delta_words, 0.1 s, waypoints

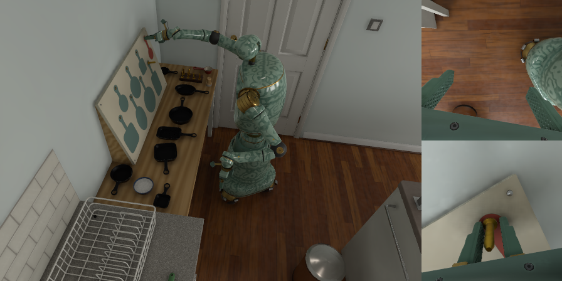R -384 1019 1858, -96 26 14, 21 28 94, 25. L 148 1522 1078, -2 100 1, 38 0 92, 110. Base. Camera 2218, 3 73 68, 100 -4 0

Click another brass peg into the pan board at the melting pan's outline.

R right 21 up 5 near 3 cw 1 L right 0 B500500500
